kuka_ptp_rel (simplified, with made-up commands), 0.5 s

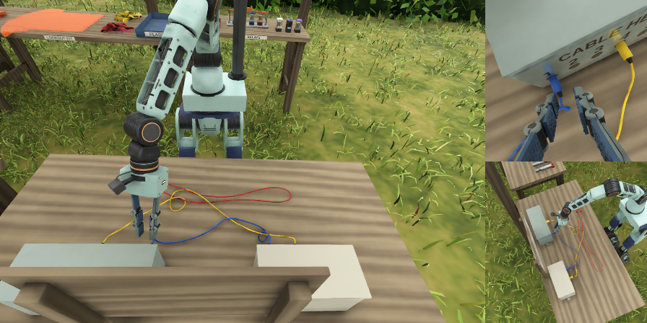R joints -5 44 -27 96 43 24 -33, 655 -155 101, 40 -10 -91, -26 -97 0, 27. Torso joints 397. Base. Camera 985 44 697, -69 10 -71, 8 99 6

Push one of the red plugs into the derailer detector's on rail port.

PTP_REL {A1 -11.24, A2 -1.83, A3 -14.20, A4 10.18, A5 2.30, A6 -1.90, A7 16.79}
